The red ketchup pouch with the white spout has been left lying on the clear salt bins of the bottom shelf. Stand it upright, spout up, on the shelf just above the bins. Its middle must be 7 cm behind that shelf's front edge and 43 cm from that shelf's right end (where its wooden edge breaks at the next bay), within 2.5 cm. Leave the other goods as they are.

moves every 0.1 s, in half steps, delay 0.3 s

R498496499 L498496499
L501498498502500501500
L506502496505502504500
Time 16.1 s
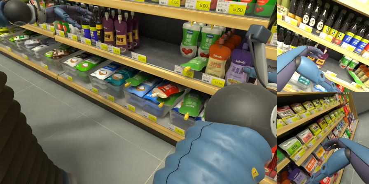C535 R575551336532526591594500467116t515473639i523611642m506611642r489611637e453566210 L446557458593536494491507401116t515527639i523389642m506389642r489389637e279535399

L513510491512504512500
L521516488518506517500
R499498497 L534524483526510525500
L545532479533514533500e534500590
L556540473538518537500e547496618
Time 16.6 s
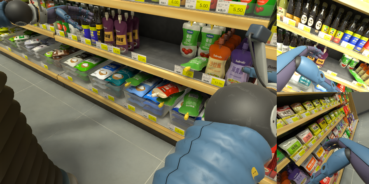C535 R575551336532526591594500467116t515473639i523611642m506611642r489611637e453566210 L448559457591542495489512401116t515527639i523389642m506389642r489389637e281536403

L564544470541522541500e565492642
L570548468542528543500e584486657
L574548468542532543500e603480664
L576546469541536541500e617472662
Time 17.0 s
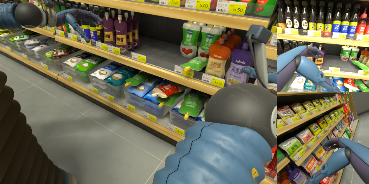C535 R575551336532526591594500467116t515473639i523611642m506611642r489611637e452566210 L458568452577563499473531409116t515527639i523389642m506389642r489388637e290536426

L575546471539538540500e631464652
L574546472538542537500e639458638
L571544475537544535500e641458620
L568546476536546532500e638460598
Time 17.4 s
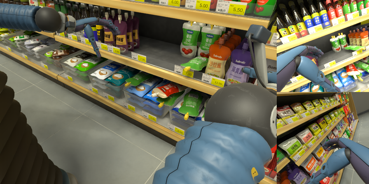C535 R575552336532526591594500467116t515473639i523611642m506611642r489611637e452566210 L473581446555583506442543431116t515527639i523389642m506389642r489388637e314531459

L566544480534548531500e625472573
L564542481533550528500e603494540
L561544482533552524500e595500528
L558542483533554519500
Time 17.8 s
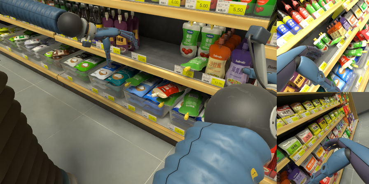C535 R575552336532526591594500467116t515473639i523611642m506611642r489611637e452566210 L487592442536592517414540467116t515527639i523389642m506389642r489388637e342523480

L555544486533556519500
R500496500 L552544487532556517500
L549544489530558512500
L544544491530558507500
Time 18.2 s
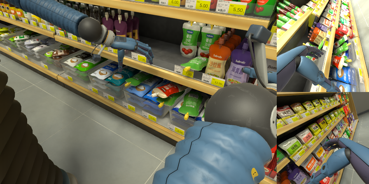C535 R575552336532526591594500467116t515473639i523611642m506611642r489611637e452566210 L499602440528592529404526511116t515527639i523389642m506389642r489388637e362522486

L540544494529558504500
L534544498527556504500
L530542503526552501500
L527542508521544498500
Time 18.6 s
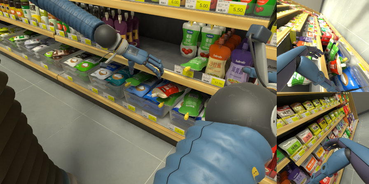C535 R575551336532526591594500467116t515473639i523611642m506611642r489611637e452566210 L510612440534586538416510554116t515527639i523389642m506389642r489388637e377518489

L527546512513534500500
L523542513505520502500
L517532510498506504500
L510516507
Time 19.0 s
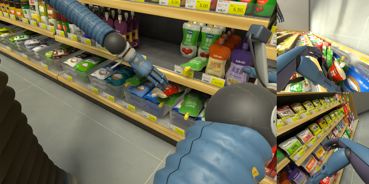C535 R575551336532526591594500467116t515473639i523611642m506611642r489611637e452566210 L517622441548579539440497580116t515527639i523389642m506389642r489388637e388516490

L504504502
hold
hold
hold
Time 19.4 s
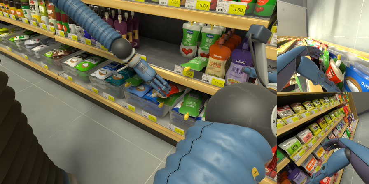C535 R575551336532526591594500467116t515473639i523611642m506611642r489611637e453566210 L520629443549580536445496583116t515527639i523389642m506389642r489388637e392516490

hold
hold
L499494497
L499492497
L498492499
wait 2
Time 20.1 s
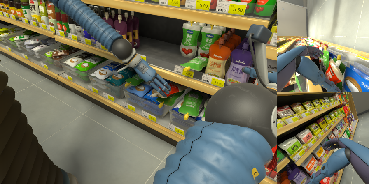C535 R575551336532526591594500467116t515473639i523611642m506611642r489611637e452566210 L520629443548580536444496583116t515527639i523389642m506389642r489388637e392516490

hold
L499504506498500499500
L501514518
L505524528498498499500
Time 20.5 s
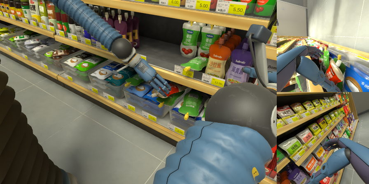C535 R575551336532526591594500467116t515473639i523611642m506611642r489611637e452566210 L520628443548580536444496583116t515527639i523389642m506389642r489388637e392516490

L508530535498496499500
L512532532
L515530525
L515524516
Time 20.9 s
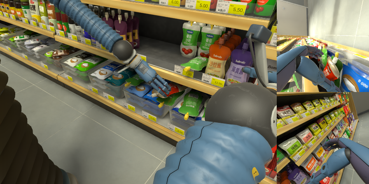C535 R575551336532526591594500467116t515473639i523611642m506611642r489611637e452566210 L521634448548580535443498582116t515527639i523389642m506389642r489388637e393518489

L509518509
L506506505
hold
hold
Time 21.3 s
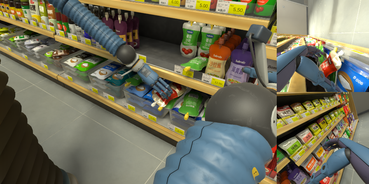C535 R575551336532526591594500467116t515473639i523611642m506611642r489611637e453566210 L524640453548580535443498582116t515527639i523389642m506389642r489388637e396521487

hold
hold
hold
hold
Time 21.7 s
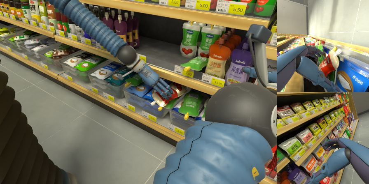C535 R575551336532526591594500467116t515473639i523611642m506611642r489611637e452566210 L524640453548580535443498582116t515527639i523389642m506389642r489388637e396521487

hold
hold
hold
hold
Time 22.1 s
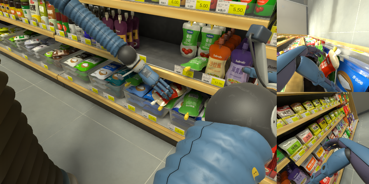C535 R575551336532526591594500467116t515473639i523611642m506611642r489611637e452566210 L524640453548580535443498582116t515527639i523389642m506389642r489388637e396521487

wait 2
L508500493t500498501i500503500m500502500r500502500
L518508484502500501500t500496502i500505500m500505500r500505500
L529518480503498503500i500505500m500505500r500505500
L532528484504498506500t500496502i500505500m500505500r500505500
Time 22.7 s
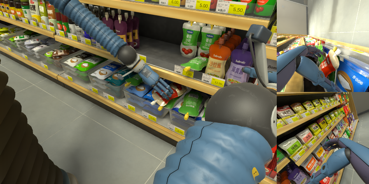C535 R575551336532526591594500467116t515473639i523611642m506611642r489611637e452566210 L525640453548580535443498582116t515527639i523389642m506389642r489389637e397521486

L529526494504500506500t500494501i500505500m500505500r500505500
L518520504504500506500i500505500m500505500r500505500
L508508506t500495500i500505500m500505500r500505500
Lt500495500i500505500m500505500r500505500
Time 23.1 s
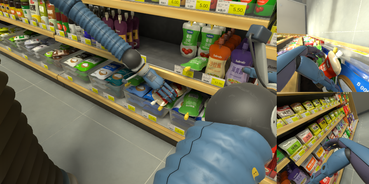C535 R575551336532526591594500467116t515473639i523611642m506611642r489611637e453566210 L531646449546581537442495582110t515521641i523396642m506395642r490395637e406524483

Lt500495502i500505500m500505500r500505500
Lt499496502i500505500m500505500r500505500
L498496499t499497500i500505500m500505500r500505500
Lt500499501i500505500m500505500r500505500
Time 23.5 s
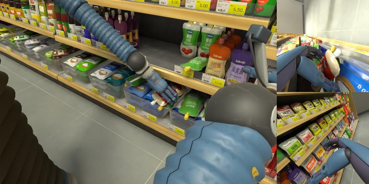C535 R575551336532526591594500467116t515473639i523611642m506611642r489611637e452566210 L532648450544581538443492582097t515514641i523403642m506402642r490402637e409524482

Lt500496498i500505500m500505500r500505500
Li500505500m500505500r500505500
Li500505500m500505500r500505500
Li500505500m500505500r500505500
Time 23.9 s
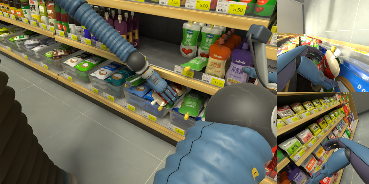C535 R575551336532526591594500467116t515473639i523611642m506611642r489611637e452566210 L532648450544581538443493582088t515511643i523409642m506409642r490408637e409524482

Lt500494499i500505500m500505500r500505500
Lt500494501i500505500m500505500r500505500
Lt500494501i500505500m500505500r500505500
Lt500495501i500505500m500505500r500505500
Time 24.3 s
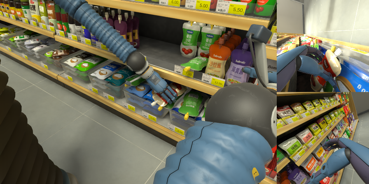C535 R575551336532526591594500467116t515473639i523611642m506611642r489611637e452566210 L532648450544581538443493581079t515509641i523415642m506414642r490414637e409524482

Lt500495501i500505500m500505500r500505500
Lt500501500i500505500m500505500r500505500
Lt500501500i500505500m500505500r500505500
Li500505500m500506500r500505500
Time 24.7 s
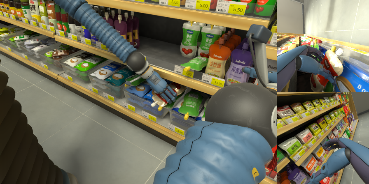C535 R575551336532526591594500467116t515473639i523611642m506611642r489611637e452566210 L532648450544581538443493582071t515504642i523417642m506419642r490420637e409524482

Lt501500500i500506500m500506500r500505500
L499494497m500506499r500505500
Li500506499m500506499r500505500
Lt500499500i500506499m500506499r500506500
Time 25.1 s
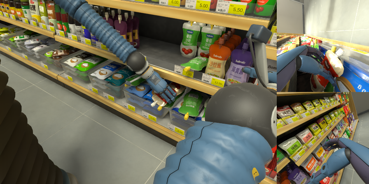C535 R575551336532526591594500467116t515473639i523611642m506611642r489611637e452566210 L532648450544581538443493582070t515506641i523420643m506424643r490424638e409524482

L500494500i500506499m500506499r500506500
Lm500506499r500506500
L499494497i499506500m500506500r500506499
L499494497r500507499
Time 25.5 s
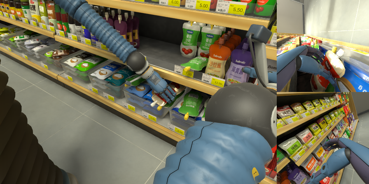C535 R575551336532526591594500467116t515473639i523611642m506611642r489611637e452566210 L532648450544581538443493582067t515508641i524423642m506429643r490429638e409524482

L499494497i499506499m500506499
L498492499i500507499m500507498r500506499
L499492497m500507499r500506499
Lm500507499r500506499
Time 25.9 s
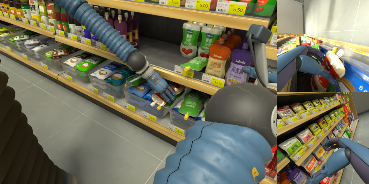C535 R575551336532526591594500467116t515473639i523611642m506611642r489611637e452566210 L532647450544581538443493582064t515508641i523426643m506432643r489434638e409523482

L499494497i500506499m500507499r500506500
L499494497i500506499m500507499r500505500
L499494497i499506500m500507499r500505500
Li499506500m500507499r500506499
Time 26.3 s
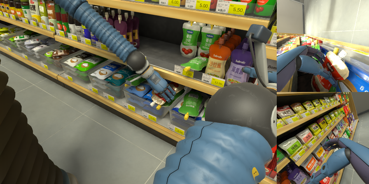C535 R575551336532526591594500467116t515473639i523611642m506611642r489611637e452566210 L532647449544581538443493582060t516508641i523430643m506437643r489440637e409523483

Li499506500m500507499r500506499
Li500507499m500507499r500506500
Li500508499m500507499r500505500
Li500508499m500507499r500505500
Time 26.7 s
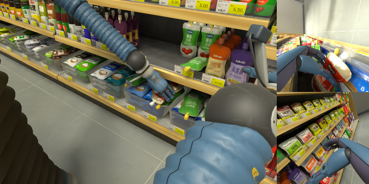C535 R575551336532526591594500467116t515473639i523611642m506611642r489611637e452566210 L532646449544581538443493582055t516508641i523433643m506442643r489445638e409523483

Li500507499m500507499r500506500
Li499508499m500508498r500506500
Li499508499m500508498r500506499
Li499508499m500503498r500505499
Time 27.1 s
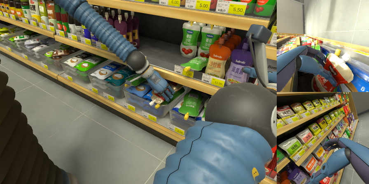C535 R575551336532526591594500467116t515473639i523611642m506611642r489611637e452566210 L532646449544581538443493582050t516508641i524439643m506447644r489450638e409523483

Lt499494502i499505498m500503498r500499499
L499496502t499487503i499507496m500505497
Lt500481504i498510495m499508496
L497494501t500482504i498510496
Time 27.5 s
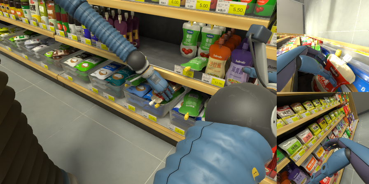C535 R575551336532526591594500467116t515473639i523611642m506611642r489611637e452566210 L532646449544581538443493582046t516508641i523443643m506450643r489456638e409523483

L496490498t500484503i498510497m499508497r500502500
L496488498t500485503i499510497m500508497r500503500
L497486497t500485502m500508497r501504500
L495486498t500485502i499510497m500509497r501504500
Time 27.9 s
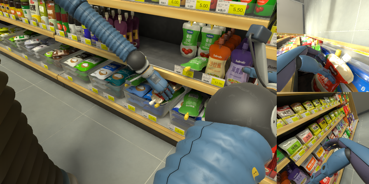C535 R575551336532526591594500467116t515473639i523611642m506611642r489611637e452566210 L532646449544581538442493581035t515499643i522447641m506452642r489453637e408523483

L495486498m500509497
L495486496t500485502i498510497r500502500
L497486497t499485502i498509497
Lt499485502i498509497
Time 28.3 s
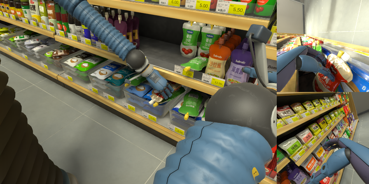C535 R575551336532526591594500467116t515473639i523611642m506611642r489611637e452566210 L531644448544581538442492581025t516494644i523452641m506456643r490456638e407522484

Lt499485502
L499494497i499508497
Lt500485501
hold
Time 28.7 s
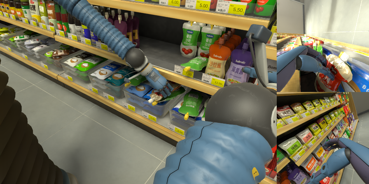C535 R575551336532526591594500467116t515473639i523611642m506611642r489611637e452566210 L531643448544581538442492581021t516492645i522455641m507458643r490457638e407521484

Li498508497m499506497
Lt500485501i498509496
hold
Lt500485501
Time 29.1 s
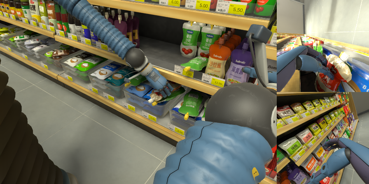C535 R575551336532526591594500467116t515473639i523611642m506611642r489611637e452566210 L531642448544581538442493581018t516490645i523456641m507458643r490456638e407521484

Li497509496
hold
Lt500485501i497509496
Li497509496
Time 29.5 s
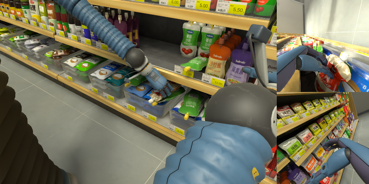C535 R575551336532526591594500467116t515473639i523611642m506611642r489611637e452566210 L531643448544581538442493581016t516488644i523457642m506458643r490456638e407521484

hold
hold
Li497510495
hold
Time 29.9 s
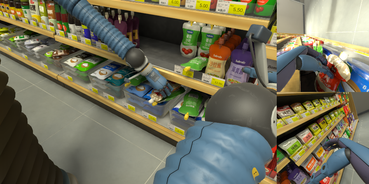C535 R575551336532526591594500467116t515473639i523611642m506611642r489611637e452566210 L531643448544581538442493581015t516487644i523457642m506458643r490456638e407521484

hold
hold
hold
hold
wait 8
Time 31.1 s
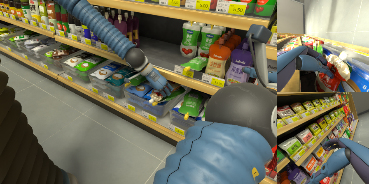C535 R575551336532526591594500467116t515473639i523611642m506611642r489611637e452566210 L531643448544581538442493581014t516487645i522458642m506459643r490456638e407521484

hold
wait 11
Lt500486501
hold
hold
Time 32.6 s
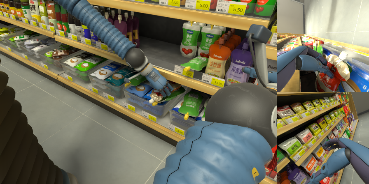C535 R575551336532526591594500467116t515473639i523611642m506611642r489611637e452566210 L531642448544581538442493581013t516487645i522458642m506459643r490457638e407521484

hold
hold
hold
hold
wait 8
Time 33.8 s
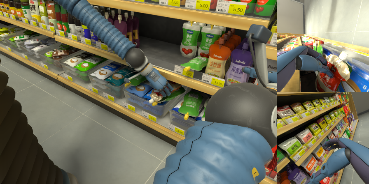C535 R575551336532526591594500467116t515473639i523611642m506611642r489611637e452566210 L531642448544581538442492581013t516486645i522459642m506459643r490457638e407521484

hold
hold
hold
hold
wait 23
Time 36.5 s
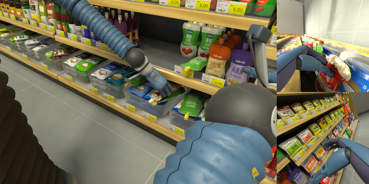C535 R575551336532526591594500467116t515473639i523611642m506611642r489611637e452566210 L531642448544581538442492581012t516486645i522459642m506459643r490457638e407521484

Li498509496
hold
hold
Lt500486501
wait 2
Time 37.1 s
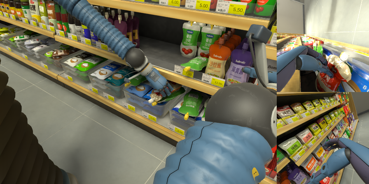C535 R575551336532526591594500467116t515473639i523611642m506611642r489611637e452566210 L531642448544581538442492581012t516485645i522459642m506459642r490457638e407521484

hold
hold
hold
hold
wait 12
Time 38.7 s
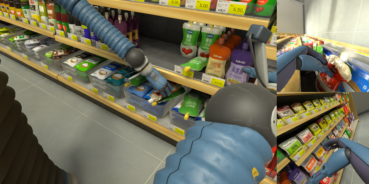C535 R575551336532526591594500467116t515473639i523611642m506611642r489611637e452566210 L531642448544581538442492581011t516485645i522459642m506460642r490458638e407521484

L503498493
L508500488
L511506485
L512510488
L511510490t500486501
L510510493
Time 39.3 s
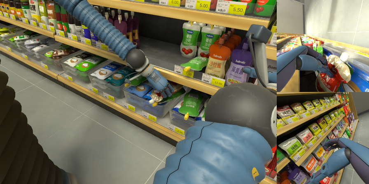C535 R575551336532526591594500467116t515473639i523611642m506611642r489611637e452566210 L533643446544581539442492581011t516485645i522459642m506460642r490458638e408523483

hold
hold
hold
L500496500500500500500
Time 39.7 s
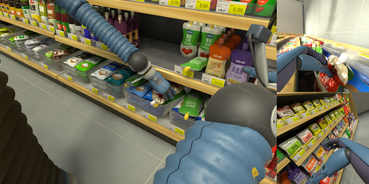C535 R575551336532526591594500467116t515473639i523611642m506611642r489611637e452566210 L534646445543581539442492581010t514485645i522460642m506460642r490458638e410525481

hold
hold
L500498500
hold
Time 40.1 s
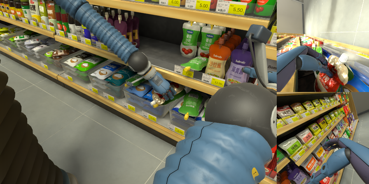C535 R575551336532526591594500467116t515473639i523611642m506611642r489611637e452566210 L534645444543581539442491581010t515485645i522460642m506460642r490458638e410525481

Lt501494502i501498500m500494501r499491503
Lt500517501i504466506m501463506r498463506
Lt501530498i503440502m500444503r500440501
Lt501531495i500446499m499446499r501445496
Lt500532490i497467495m499470496
Lt499523491i497484496m499484496
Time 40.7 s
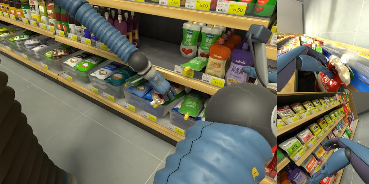C535 R575551336532526591594500467116t515473639i523611642m506611642r489611637e452566210 L534645444543581539442492581043t515495646i526439647m507436647r488433643e410525481

Lt499510496r500497499
Lt500498501
Lt500494503
hold
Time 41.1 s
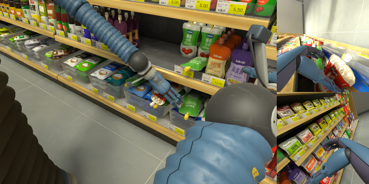C535 R575551336532526591594500467116t515473639i523611642m506611642r489611637e452566210 L535646444543581539442492581116t515533636i523391643m506392643r489389638e410525481

hold
hold
hold
hold
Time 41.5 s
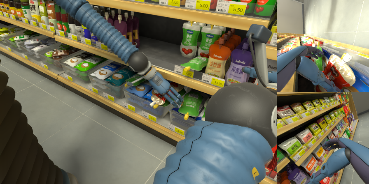C535 R575551336532526591594500467116t515473639i523611642m506611642r489611637e452566210 L535646445543581539442492581116t515527639i523389642m506389642r489389638e410525481

L499498502
L498500504
L498500504
hold
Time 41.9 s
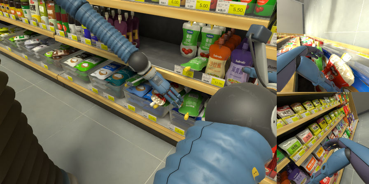C535 R575551336532526591594500467116t515473639i523611642m506611642r489611637e452566210 L535646445543581539442492581116t515527639i523389642m506389642r489389638e410525481

L497496501
L497494503
L497494503
L497496503
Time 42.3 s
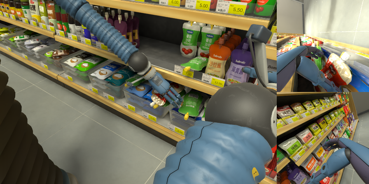C535 R575551336532526591594500467116t515473639i523611642m506611642r489611637e452566210 L534646445543581539442492581116t515527639i523389642m506389642r489389638e410525481

L497496503
L497496503
L497496503
L497496503
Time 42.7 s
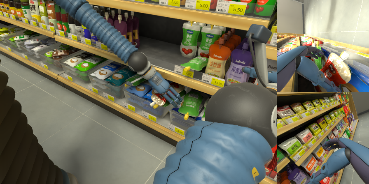C535 R575551336532526591594500467116t515473639i523611642m506611642r489611637e452566210 L534646446543581539442492581116t515527639i523389642m506389642r489389638e410524482

hold
hold
hold
L492496507497500497500t500498501i500503500m500502500r500502500
